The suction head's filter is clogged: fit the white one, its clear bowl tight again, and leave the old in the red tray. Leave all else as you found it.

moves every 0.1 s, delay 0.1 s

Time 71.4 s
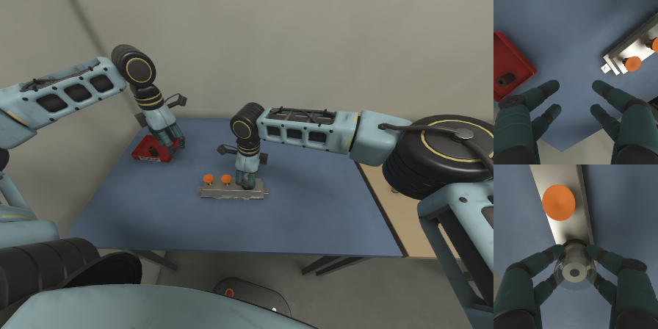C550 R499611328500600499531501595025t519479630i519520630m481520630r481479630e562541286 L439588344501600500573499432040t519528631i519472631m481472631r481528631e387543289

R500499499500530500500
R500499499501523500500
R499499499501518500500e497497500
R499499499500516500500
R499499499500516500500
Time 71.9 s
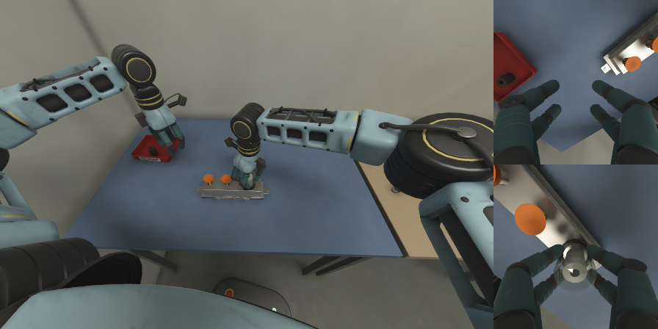C550 R499611328500600500570500572025t519479630i519520630m481520630r481479630e561540286 L439588345501600500573499432040t519528631i519472631m481472631r481528631e387543289

R500499499500516500500
R500499499500516500500
R500499499500515500500
R500499499500516500500
R500499499500516500500
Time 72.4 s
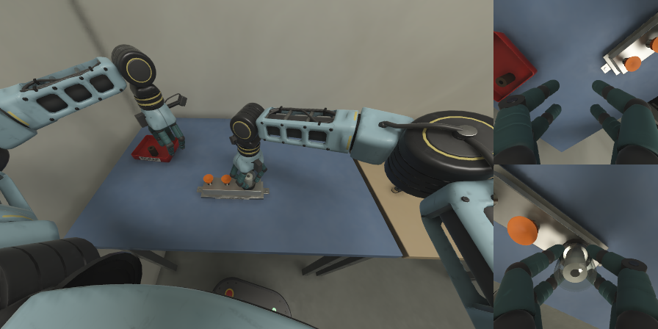C550 R499611328500600500584500555025t519479630i519520630m481520630r481479630e561540286 L439588345501600500573499432040t519528631i519472631m481472631r481528631e387543289

R500499499500516500500t499524490i501464480m501465481r501535481e497495499
R500499499500516500500i501464480m501465481r501535481
R499499499500514500500i501464480m501465481r501535481
R499499499500511500500i501464480m501465481r501535481
R500499499500508500500i501464479m501464480r501535481
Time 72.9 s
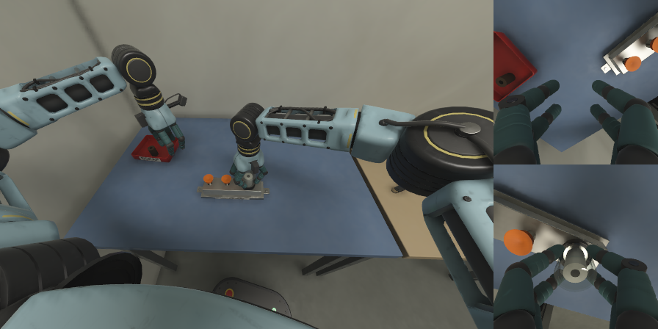C550 R499611328500600500593500537025t519479630i519520630m481521630r481479630e561539286 L439588344501600500573499432040t519528631i519472631m481472631r481528631e387543289

R500499499500506500500i501464479m501464480r501535481
R500499499500506500500i501464479m501464480r501535481
R500499499500506500500i501464479m501464480r501535481
R500499499500499500500i501464479m501464480r501535481
Ri501464480m501464480r501535481
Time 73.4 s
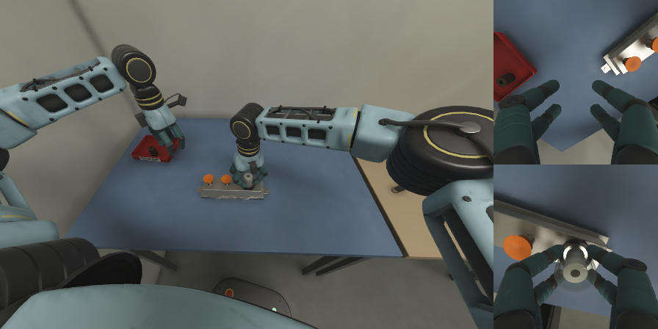C550 R499611328500600499596500529025t519479630i519520630m481521630r481479630e561538286 L439588344501600500573499432040t519528631i519472631m481472631r481528631e387543289

Ri501464480m501464480r501535481
Ri501464479m501464480r501535480
Ri501464479m501464480r501535480
Rt499518493i501472486m501472487r501528487 Lt500505500i500495500m500494500r500505500
Rt500506498i500490497m500490497r500510497 Lt500515500i500485500m500485500r500515500
Rt500499500i500501500m500501500r500499500
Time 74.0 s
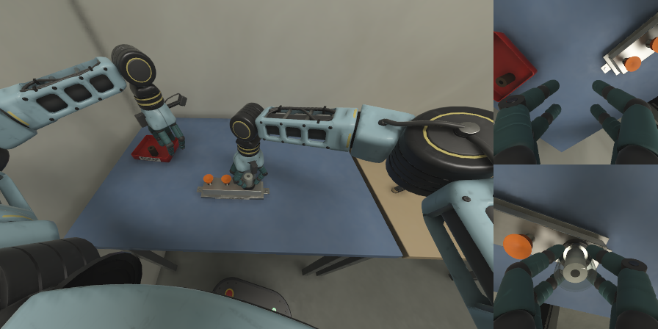C550 R499611328500600499595500532025t519479630i519520630m481521630r481479630e561539286 L439588344501600500573499432042t519529631i519471631m481471631r481529631e387543289

Rt500497500i500503500m500503500r500497500
R501500499t500495500i500504500m500504500r500495500
Rt499493500i500507500m500506500r500492500
Rt499494501i500508500m500507500r500492500
Ri500505500m500504500r500496500
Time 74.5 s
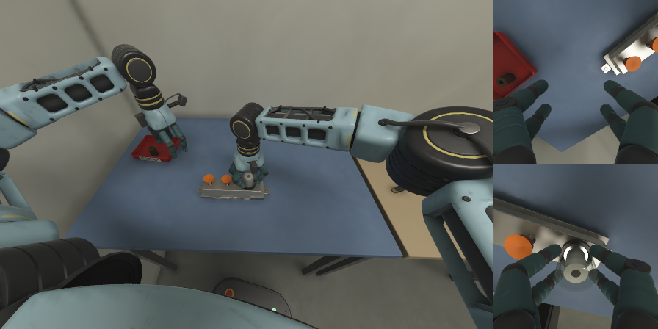C550 R499611328500600499595500531036t519474630i519526631m481527631r481474630e561539286 L439588344501600500573499432069t519543631i519457631m481458631r481543632e387543289

R501498498t500494500i500507500m500506500r500494500
R501491498t500487500i500513500m500513500r500487500
R501482498
R501467499
R503456498r500496500
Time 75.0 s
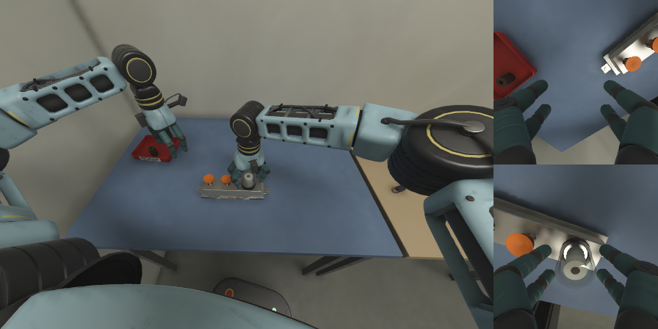C550 R499609328500600499595500531063t519460631i519539631m481539631r481461631e561538286 L439588344501600500573499432069t519543631i519457631m481458631r481543632e387543289

R515451496e513476492
R529452492
R547460489
R559468486
R566475485e555487477
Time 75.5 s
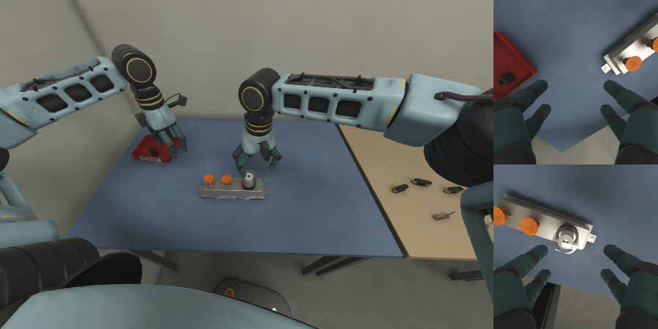C550 R507591326500600500595500531069t519458631i519543631m481543631r481457631e569529282 L439588344501600500573499432069t519543631i519457631m481458631r481543632e387543289

R565479485e552489474
R553484487
R538488490
R522493494
hold
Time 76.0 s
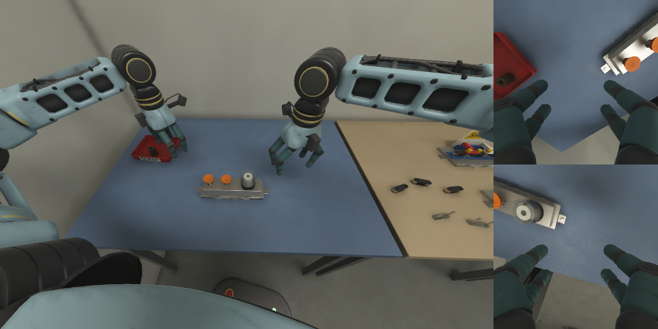C550 R530583322500600500595500531069t519458631i519543631m481543631r481457631e590524272 L439588345501600500573499432069t519543631i519457631m481458631r481543631e387543289

hold
R502500498
hold
hold
hold
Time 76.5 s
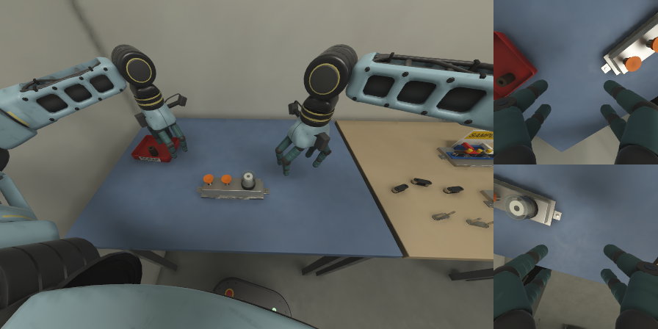C550 R532582321500600499595500531069t519458631i519543631m481543631r481457631e591524272 L439588344501600500573499432069t519543631i519457631m481458631r481543631e387543289

hold
hold
hold
hold
hold
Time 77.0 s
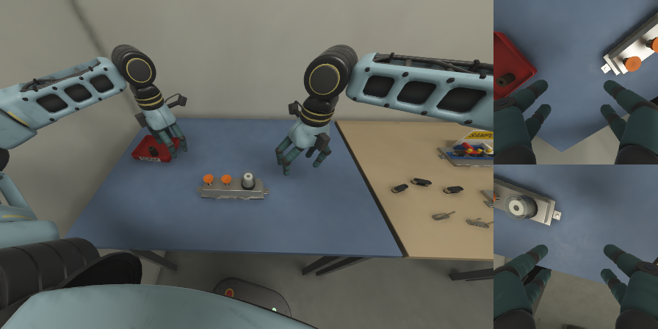C550 R532582321500600499595500531069t519458631i519543631m481543631r481457631e590524272 L439588345501600500573499432069t519543631i519457631m481458631r481543631e387543289

done
